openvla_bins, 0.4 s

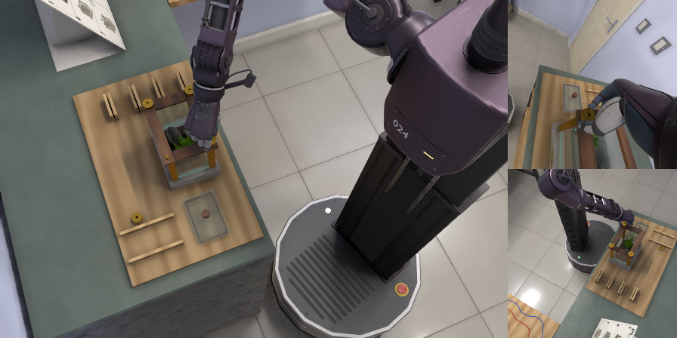R -95 -62 1155, -2 42 91, -25 88 -41, 16, tips 15 18 105, 13 55 105, 5 38 59, -8 35 52, -18 34 47. Base. Camera 2066, 2 -42 -91

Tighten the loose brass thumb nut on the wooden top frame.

128 128 128 128 128 128 35 114 133 128 140 123 128 128 128 128 128 128 128 128 128 128 128 128 128
